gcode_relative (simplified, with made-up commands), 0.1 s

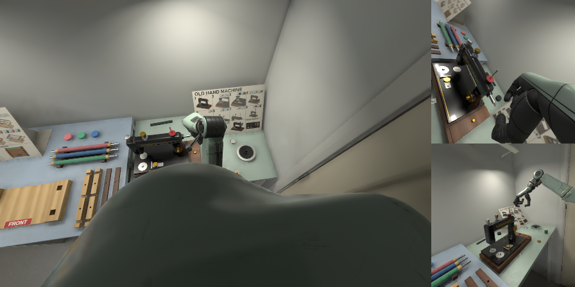R 504 -79 290, 6 -3 -100, 96 29 5, 20, tips 22 29 128, 23 84 130, 8 53 89, -13 49 79. Base. Camera 89 -24 982, 43 -17 -88, -36 -93 0

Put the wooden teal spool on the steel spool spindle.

G91 G1 X-15.8 Y-15.4 Z-14.9 A0.1 B0.2 C-0.3 S20.1
